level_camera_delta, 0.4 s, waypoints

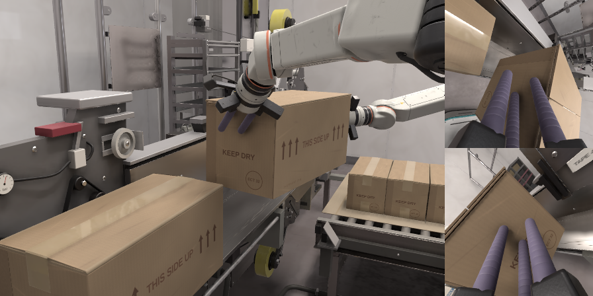R 310 208 1304, -96 2 -26, -26 3 96, 37. L 21 159 927, -30 65 70, -7 -75 66, 39. Camera 513, 0 23 97, 100 0 0

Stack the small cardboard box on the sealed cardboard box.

R439422443501491502504 L469426458506500499502
